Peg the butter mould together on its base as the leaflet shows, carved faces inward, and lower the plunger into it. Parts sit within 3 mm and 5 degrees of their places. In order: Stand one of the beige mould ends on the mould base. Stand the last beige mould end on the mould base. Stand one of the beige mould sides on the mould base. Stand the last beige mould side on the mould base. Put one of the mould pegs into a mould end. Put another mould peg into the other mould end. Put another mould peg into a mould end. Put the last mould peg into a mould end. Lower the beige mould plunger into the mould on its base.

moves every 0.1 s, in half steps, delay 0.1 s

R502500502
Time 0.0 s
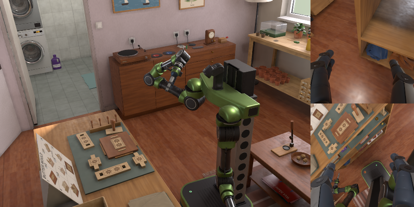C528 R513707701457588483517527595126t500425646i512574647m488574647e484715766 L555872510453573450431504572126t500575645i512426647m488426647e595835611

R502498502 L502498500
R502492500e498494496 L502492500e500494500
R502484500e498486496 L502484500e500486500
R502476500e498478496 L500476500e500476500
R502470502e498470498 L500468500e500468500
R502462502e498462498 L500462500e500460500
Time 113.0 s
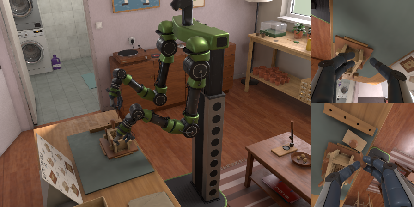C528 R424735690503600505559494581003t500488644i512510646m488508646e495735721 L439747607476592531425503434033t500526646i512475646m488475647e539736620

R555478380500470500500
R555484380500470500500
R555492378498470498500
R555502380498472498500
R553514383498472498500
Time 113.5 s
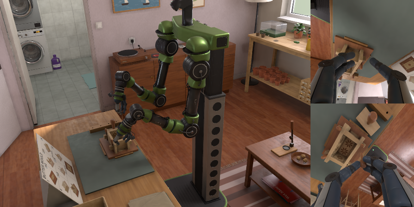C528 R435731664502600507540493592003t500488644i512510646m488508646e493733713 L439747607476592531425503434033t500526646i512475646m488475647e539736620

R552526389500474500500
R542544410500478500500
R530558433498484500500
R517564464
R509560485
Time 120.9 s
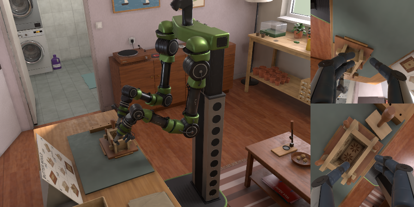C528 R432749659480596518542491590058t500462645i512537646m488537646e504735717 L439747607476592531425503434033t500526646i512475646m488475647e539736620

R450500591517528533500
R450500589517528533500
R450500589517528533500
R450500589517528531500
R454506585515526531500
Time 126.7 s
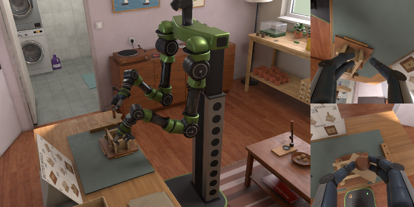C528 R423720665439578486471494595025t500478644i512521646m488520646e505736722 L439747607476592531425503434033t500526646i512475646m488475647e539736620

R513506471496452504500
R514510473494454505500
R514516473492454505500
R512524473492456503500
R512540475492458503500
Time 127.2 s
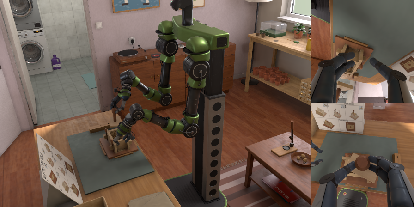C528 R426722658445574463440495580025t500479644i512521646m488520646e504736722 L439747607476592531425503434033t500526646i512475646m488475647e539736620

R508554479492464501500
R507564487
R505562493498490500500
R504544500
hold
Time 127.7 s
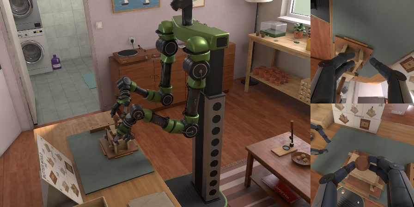C528 R427733653454572448423498564025t500479644i512521646m488520646e507736724 L439747607476592531425503434033t500526646i512475646m488475647e539736620

R502506502
hold
hold
hold
R502504502496494504500
R502510502493488509500
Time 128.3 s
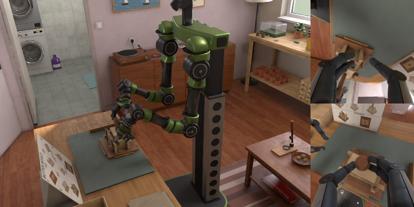C528 R427736653454572448423497564025t500479644i512521646m488520646e508736725 L439747607476592531425503434033t500526646i512475646m488475647e539736620

R502514502493490509500
R502512502
R502512502
R502514502
R505512506
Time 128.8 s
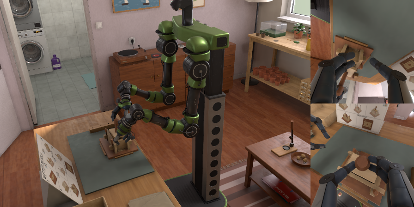C528 R427739653454568443420496560025t500479644i512521646m488520646e511737726 L439747607476592531425503434033t500526646i512475646m488475647e539736620

R505508508
R500510502506500495500
R495516494511500491500
R491526485517500488500t500526489i500477491m500476490
R490530483519500488500
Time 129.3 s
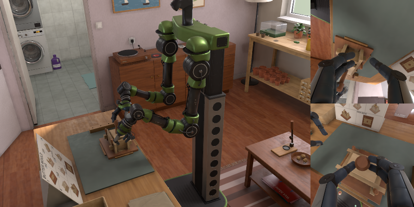C528 R427742653456571445420496560025t500479644i512521646m488520646e510736726 L439747607476592531425503434033t500526646i512475646m488475647e539736620

R493522487513500491500
hold
R502502500
hold
hold
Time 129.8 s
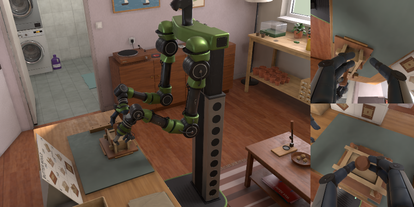C528 R425747651460578451420496560025t500478644i512521646m488520646e505736723 L439747607476592531425503434033t500526646i512475646m488475647e539736620

hold
R500516500500498502500
R500532502500496502500
R500546502500496502500
R502546502
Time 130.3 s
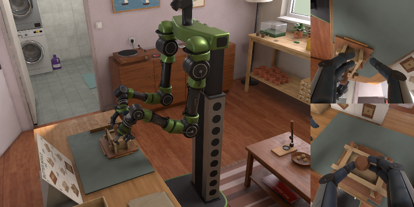C528 R425749651460577451419496559025t500478644i512521646m488520646e506736724 L439747607476592531425503434033t500526646i512475646m488475647e539736620

R502538502
R502528502
hold
R502506500
hold
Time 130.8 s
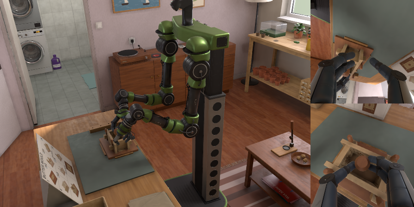C528 R425757651460577450419495558025t500478644i512521646m488520646e508736725 L439747607476592531425503434033t500526646i512475646m488475647e539736620

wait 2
R502502502t500513496i500488497m500488496
Rt500499500i500499500m500499500
R502500502t500499500i500501500m500501500
R502496502t500498500i500503500m500503500
R505482506t500497500i500503500m500504500
R509464509t500492500i500508500m500510500
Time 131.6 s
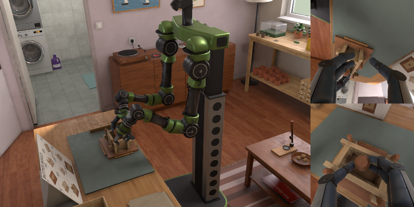C528 R425757651460577451419495558030t500476645i512524647m488522646e508736725 L439747607476592531425503434033t500526646i512475646m488475647e539736620

R514442517t500485501i500513500m500514500
R520428522t500488501
R525414528
R529408533
R529410535
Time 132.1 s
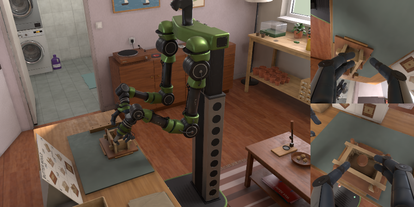C528 R428745655460577451419495558057t500462646i512536647m488536646e508736725 L439747607476592531425503434033t500526646i512475646m488475647e539736620

R527420534
R518446522
hold
hold
hold
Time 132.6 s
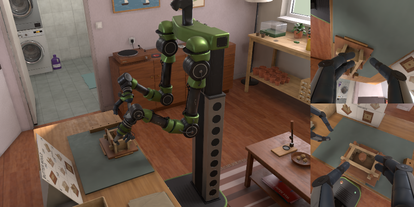C528 R433731661460577450419495558058t500462646i512537646m488537646e507736725 L439747607476592531425503434033t500526646i512475646m488475647e539736620

hold
hold
hold
hold
hold
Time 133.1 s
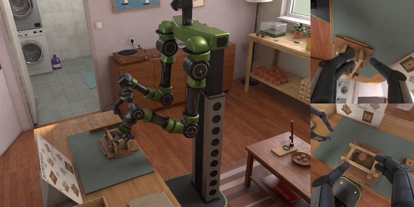C528 R433731661460577451419495558058t500462646i512537646m488537646e506736724 L439747607476592531425503434033t500526646i512475646m488475647e539736620

hold
hold
hold
hold
hold
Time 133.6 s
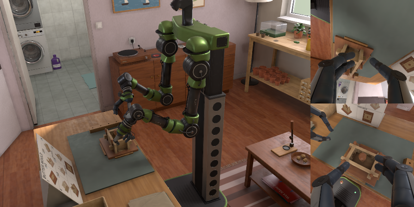C528 R433731661460577451419495558058t500462646i512537646m488537646e506736724 L439747607476592531425503434033t500526646i512475646m488475647e539736620

done
